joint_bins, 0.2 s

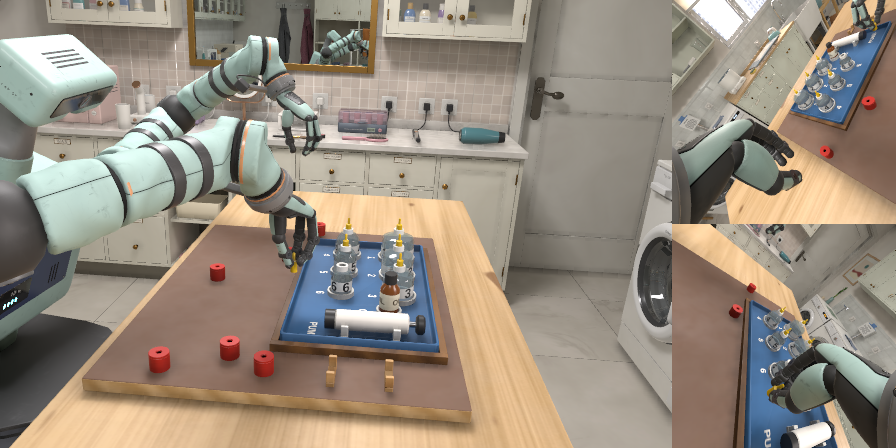R joints 130 54 -82 95 124 -64 31, 567 19 108, 2 3 -100, 54 84 3, 2, tips 12 31 104, 18 47 106, 3 44 104. L joints 109 115 -55 105 141 -98 40, 481 400 187, 0 0 -100, -97 24 0, 17, tips 12 -25 104, 18 -55 106, 3 -54 105. Torso joints 94. Base. Camera 751 -708 425, -16 93 -33, 98 18 4

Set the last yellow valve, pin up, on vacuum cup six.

130 100 127 89 128 125 130 0 128 128 128 128 128 128 128 128 128 128 128 128 128 128 128 128 53 128 128 128 128 128 128 128 128 128 128 128 128 128
